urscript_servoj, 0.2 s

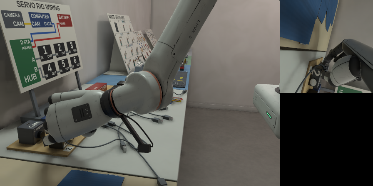R joints -36 46 103 70 -52 -85, 729 261 58, 61 -61 -51, 70 71 0, 0, tips 22 57 175, 31 88 178, 8 53 98, -14 52 85, -30 52 80. Torso joints 584. Base. Camera 396 795 344, 21 -94 -28, -98 -22 1
servoj([-0.6342, 0.8010, 1.7970, 1.2204, -0.9107, -1.4810])
rq_move(255)
set_thumb([0.022, 0.057, 0.175])
set_index([0.031, 0.088, 0.178])
set_middle([0.008, 0.053, 0.098])
set_ring([-0.014, 0.052, 0.085])
set_little([-0.030, 0.052, 0.080])
set_torso([0.584])
set_base([0.000, 0.000, 0.0000])

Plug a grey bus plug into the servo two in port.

servoj([-0.6331, 0.8023, 1.7954, 1.2174, -0.9102, -1.4795])
set_thumb([0.035, 0.071, 0.169])
set_index([0.030, 0.073, 0.174])
set_ring([-0.014, 0.051, 0.086])
set_little([-0.029, 0.052, 0.079])
set_base([0.000, 0.000, 0.0004])
